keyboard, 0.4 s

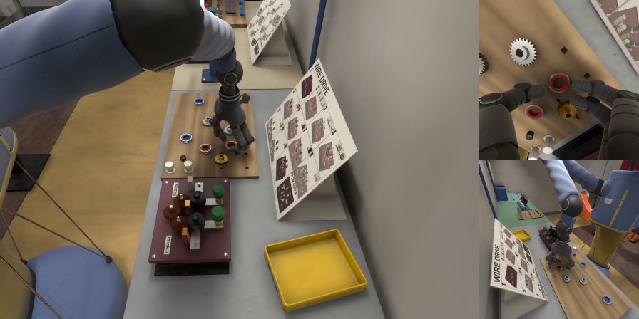R -27 708 778, -1 100 0, 69 0 -72, 40, tips 0 -32 158, 15 31 160, -15 30 160. Base. Camera 730, 0 71 71, 100 -1 0

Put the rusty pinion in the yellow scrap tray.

> a12 r81 s22 e9 x16 thumb 0 4 0 index 0 -8 0 middle 0 -8 0
